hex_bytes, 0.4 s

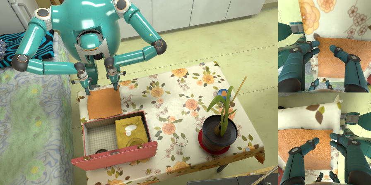R -401 1246 839, 0 100 -1, -18 1 98, 28, tips 0 -23 145, 12 22 146, -12 22 146. L -223 1247 871, 0 100 -1, 18 -1 -98, 26, tips 0 22 145, 12 -21 147, -12 -21 147. Base. Camera 1290, -4 84 55, 100 5 0

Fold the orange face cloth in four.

80380482B800800800C708008008008008008008008008007FB7FD828800800800CA2800800800800800800800800800800800800
